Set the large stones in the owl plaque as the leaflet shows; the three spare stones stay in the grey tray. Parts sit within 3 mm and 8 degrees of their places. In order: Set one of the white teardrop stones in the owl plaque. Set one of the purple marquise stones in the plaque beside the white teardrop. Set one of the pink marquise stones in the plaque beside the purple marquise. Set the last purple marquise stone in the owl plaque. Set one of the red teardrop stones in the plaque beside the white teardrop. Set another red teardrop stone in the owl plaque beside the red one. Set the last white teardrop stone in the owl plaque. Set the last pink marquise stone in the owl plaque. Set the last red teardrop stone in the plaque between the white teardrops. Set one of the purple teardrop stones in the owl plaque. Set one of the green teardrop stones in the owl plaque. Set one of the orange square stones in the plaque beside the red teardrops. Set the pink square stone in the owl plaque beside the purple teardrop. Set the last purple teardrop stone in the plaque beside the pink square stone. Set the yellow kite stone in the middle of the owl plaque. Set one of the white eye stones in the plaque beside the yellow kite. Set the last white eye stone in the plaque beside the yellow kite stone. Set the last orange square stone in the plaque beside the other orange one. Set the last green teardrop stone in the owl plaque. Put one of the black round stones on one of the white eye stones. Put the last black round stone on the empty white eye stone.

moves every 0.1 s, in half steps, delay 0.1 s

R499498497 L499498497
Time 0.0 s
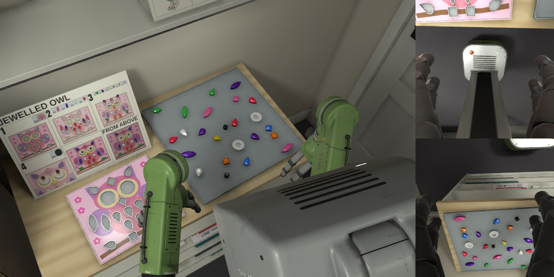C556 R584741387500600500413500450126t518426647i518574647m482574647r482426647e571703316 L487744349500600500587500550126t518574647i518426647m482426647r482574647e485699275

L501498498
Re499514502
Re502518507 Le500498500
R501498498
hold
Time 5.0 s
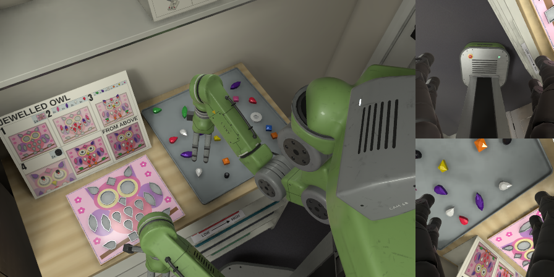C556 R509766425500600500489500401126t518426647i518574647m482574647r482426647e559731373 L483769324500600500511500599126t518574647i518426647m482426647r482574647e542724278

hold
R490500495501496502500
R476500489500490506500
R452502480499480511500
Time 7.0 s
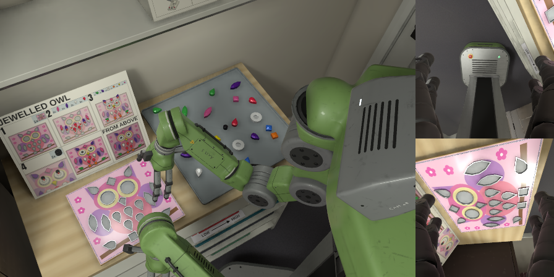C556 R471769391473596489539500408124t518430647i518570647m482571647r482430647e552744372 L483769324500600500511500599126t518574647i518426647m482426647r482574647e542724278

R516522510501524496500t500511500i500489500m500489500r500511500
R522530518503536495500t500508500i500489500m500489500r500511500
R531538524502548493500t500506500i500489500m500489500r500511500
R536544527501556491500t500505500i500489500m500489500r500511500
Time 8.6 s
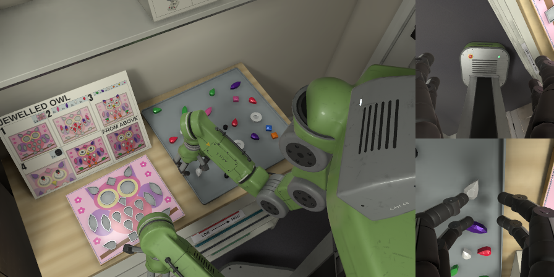C556 R503790415499600502409499459034t518473647i518524647m482524647r482476647e562750369 L483769324500600500511500599126t518574647i518426647m482426647r482574647e542724278

R525514513497528497500t500502499i500499499m500498499r500501499
R514514506497518499500t500506499i500497499m500497499r500503499
R507510502
R504506499t500503500
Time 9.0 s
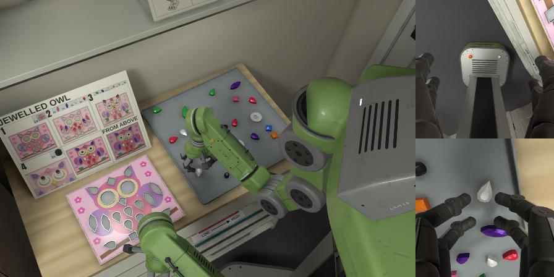C556 R506793417500600499404500473027t518477646i518520646m482520646r482480646e563750368 L483769324500600500511500599126t518574647i518426647m482426647r482574647e542724278

R502502499t500499501i500502501m500502501r500498501
Rt500499501i500504501m500504501r500496501
hold
hold
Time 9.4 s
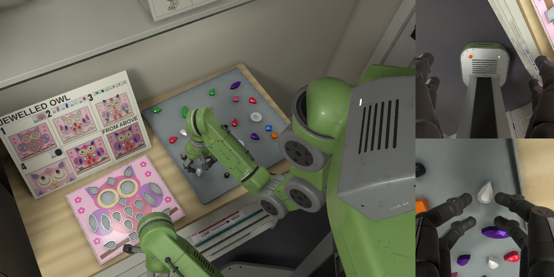C556 R506794417500600500404500473030t518476647i518522646m482522646r482478646e563750368 L483769324500600500511500599126t518574647i518426647m482426647r482574647e542724278

hold
hold
R504498499
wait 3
R499510498
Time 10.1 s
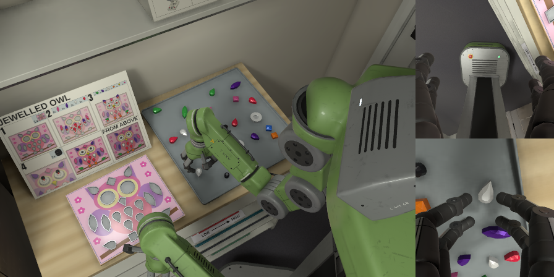C556 R507794417500600500404500473030t518476647i518523646m482523646r482477646e563750368 L483769324500600500511500599126t518574647i518426647m482426647r482574647e542724278

R499522498500502500500
R499522498
R501514497
R501508497
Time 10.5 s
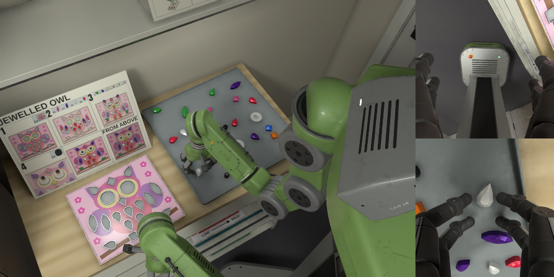C556 R506798417500600500403500474030t518476647i518523646m482523646r482477646e563751368 L483769324500600500511500599126t518574647i518426647m482426647r482574647e542724278

hold
hold
hold
Rt500505500i500496500m500496500r500504500
hold
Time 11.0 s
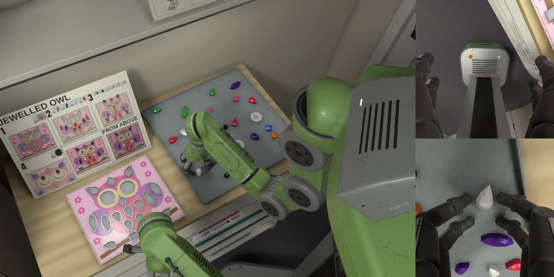C556 R506798417500600500403500474030t518477647i518523646m482523646r482477646e564751368 L483769324500600500511500599126t518574647i518426647m482426647r482574647e542724278

Rt500505500i500496500m500496500r500504500
Rt500505500i500496500m500496500r500504500
Ri500496500m500496500r500504500
Ri500496500m500496500r500504500
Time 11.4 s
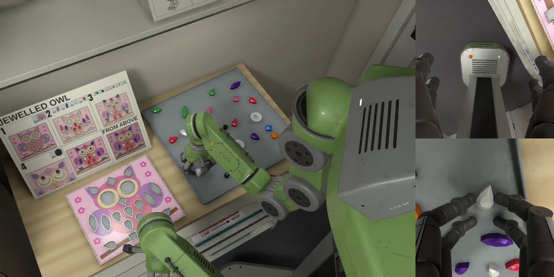C556 R506798417500600500403500474020t518483647i518519646m482518646r482482646e564751368 L483769324500600500511500599126t518574647i518426647m482426647r482574647e542724278

Rt500502499i500496499m500497499r500503499
hold
R502492499t500504498i500494498m500497499r500503499
R502480499
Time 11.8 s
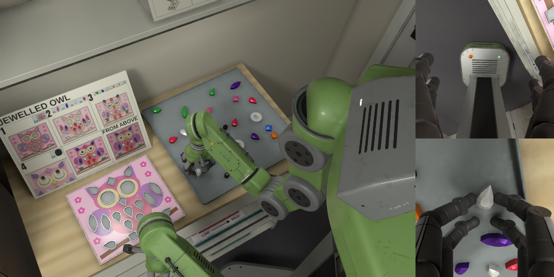C556 R506798417500600500403500474019t518483647i518518647m482515646r482485646e563751368 L483769324500600500511500599126t518574647i518426647m482426647r482574647e542724278

R497470497500498500500
R488466489500494500500
R471468480500490500500
R452476467502482499500
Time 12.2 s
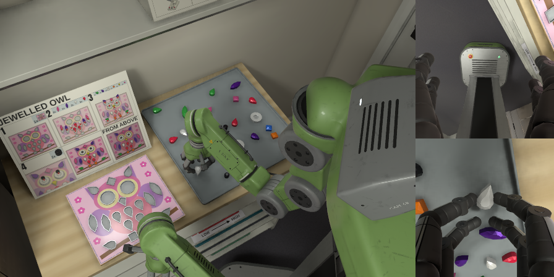C556 R504792415500600500404500471018t518484646i518518647m482513645r482487645e562750369 L483769324500600500511500599126t518574647i518426647m482426647r482574647e542724278

R431486454500474500500
R413494443500468500500
R403498438500466500500
R400498435499464503500
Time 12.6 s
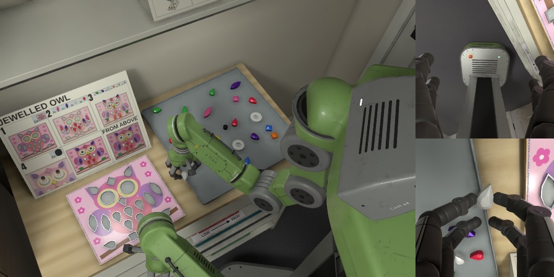C556 R488790405501600501412501453018t518484646i518518647m482513645r482487645e552749372 L483769324500600500511500599126t518574647i518426647m482426647r482574647e542724278

R402498434499464503500
R401498432499464503500
R409498438499466503500
R423496447499470503500
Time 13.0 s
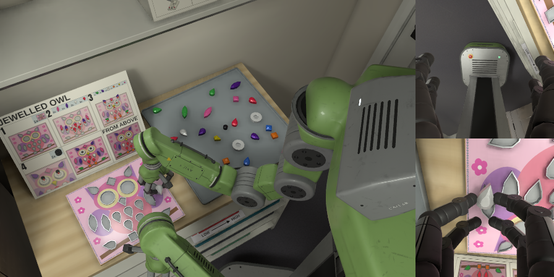C556 R467790392501600501427501432018t518484646i518518647m482513645r482487645e537746373 L483769324500600500511500599126t518574647i518426647m482426647r482574647e542724278

R441498460499478503500
R462504472499486503500
R481508485499492503500
R494508494
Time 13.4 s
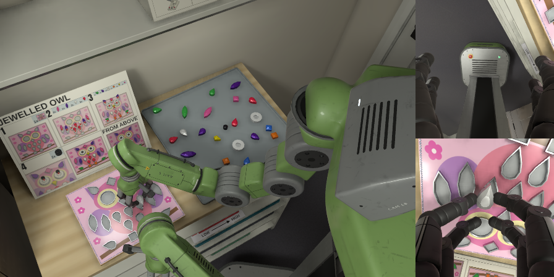C556 R456791384501600500438501422018t518484646i518518647m482513645r482487645e530744372 L483769324500600500511500599126t518574647i518426647m482426647r482574647e542724278

R500506500
hold
R502500499
hold
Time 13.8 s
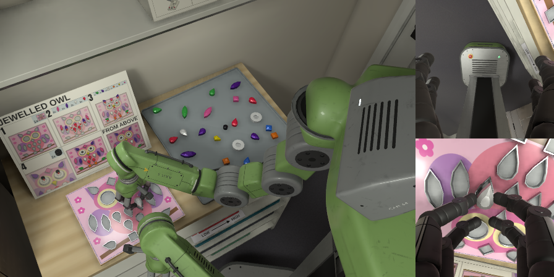C556 R455792384500600500438500421018t518484646i518518647m482513645r482487645e530744372 L483769324500600500511500599126t518574647i518426647m482426647r482574647e542724278

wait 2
R503506501
R503516501
R503516501
R504512499
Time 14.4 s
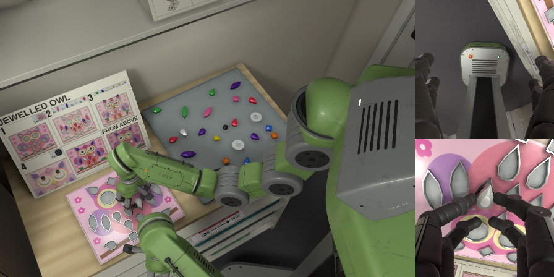C556 R455795384500600500438500421018t518484646i518518647m482513645r482487645e531745372 L483769324500600500511500599126t518574647i518426647m482426647r482574647e542724278

R502506499
hold
hold
hold
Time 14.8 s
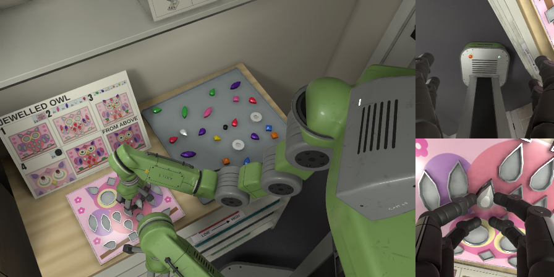C556 R455796384500600500438500421018t518484646i518518647m482513645r482487645e531745372 L483769324500600500511500599126t518574647i518426647m482426647r482574647e542724278

hold
Rt500502500i500496499
Rt500501500i500498500
Rt500499500i500501500m500501500r500499500
Rm500502500r500498500
Rt500498500i500502500m500503500r500497500
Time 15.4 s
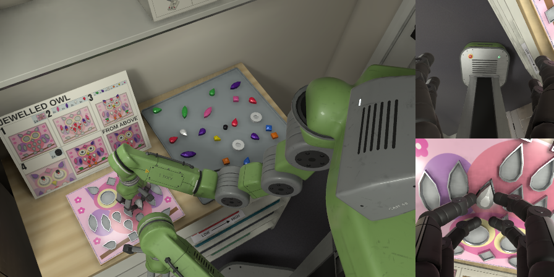C556 R456796384500600500438500421020t518482647i518519647m482513645r482486645e531745372 L483769324500600500511500599126t518574647i518426647m482426647r482574647e542724278

Rt500497500i500503500m500503500r500497500
Rt500494500i500505500m500506501r500494501
Rt500493500i500504500m500507501r500493501
Rt500493500i500502500m500506501r500494501
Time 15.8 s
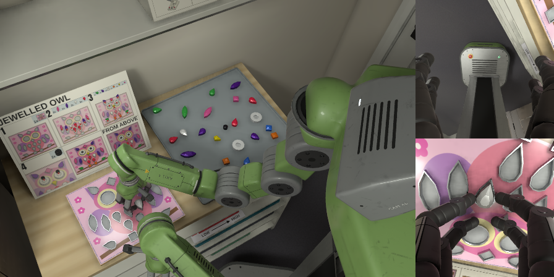C556 R455796384500600500438500421027t518480646i518523647m482518646r482481646e531745372 L483769324500600500511500599126t518574647i518426647m482426647r482574647e542724278

Rt500493501m500505501r500496501
R504498501t500493502m500505501
R504488501t500493502m500506501
R504476501t500493502r500499500
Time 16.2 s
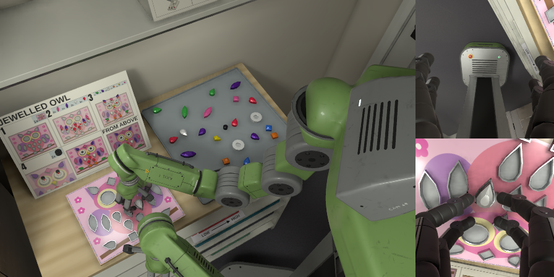C556 R456795384500600500438500422033t518474647i518523647m482523646r482478647e531745372 L483769324500600500511500599126t518574647i518426647m482426647r482574647e542724278

R506468506501494502500t500499500m500502500
R516470516503486501500t500503500m500499500
R531482532503474503500t500504500
R545492551504464505500
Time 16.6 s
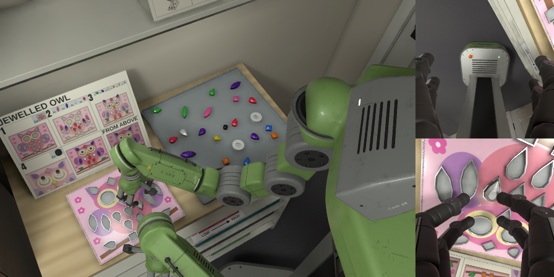C556 R459789388498600501446500416032t518475647i518523647m482524646r482477647e534745373 L483769324500600500511500599126t518574647i518426647m482426647r482574647e542724278

R561498569504452507500
R571496580505442509500
R575498585504438511500
R578498587504436511500
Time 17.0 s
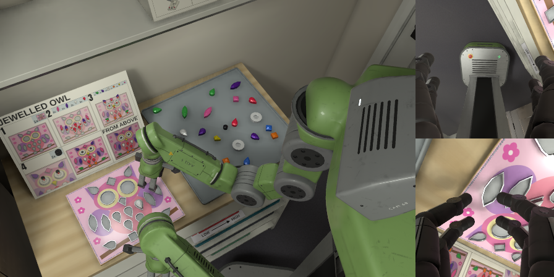C556 R472789404490600501483499401031t518476647i518523647m482523646r482477647e547748374 L483769324500600500511500599126t518574647i518426647m482426647r482574647e542724278

R579498586501436510500
R579498584501438510500
R570504575500446508500
R557510562500454506500
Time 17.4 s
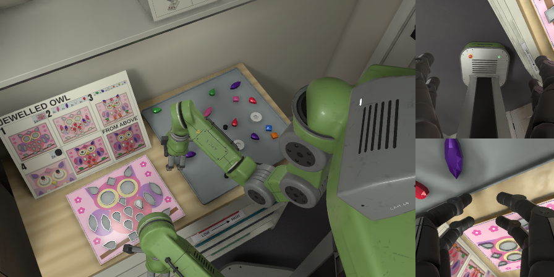C556 R488789422483598495526500404031t518476647i518523647m482523646r482477647e555748376 L483769324500600500511500599126t518574647i518426647m482426647r482574647e542724278

R540514542499468504500
R525514526501480502500
R512510511
R505506503
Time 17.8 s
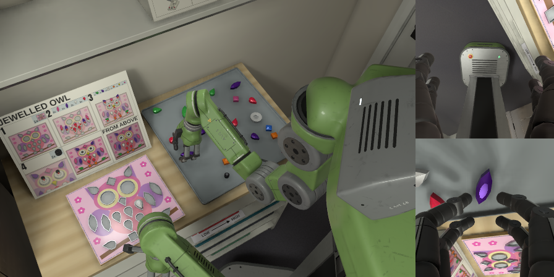C556 R494792428482598491542500409031t518476647i518523647m482523646r482477647e555747378 L483769324500600500511500599126t518574647i518426647m482426647r482574647e542724278

hold
hold
hold
R501510497
R499520496
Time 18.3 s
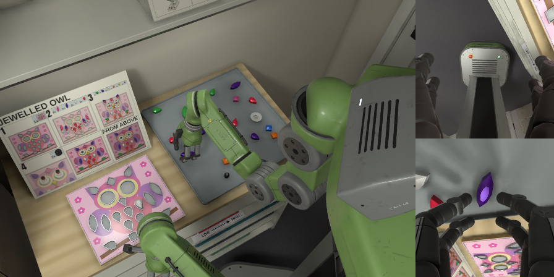C556 R494793428482598492542500409031t518476647i518523647m482523646r482477647e555748377 L483769324500600500511500599126t518574647i518426647m482426647r482574647e542724278

R499520496
R502514499
R504508499
hold
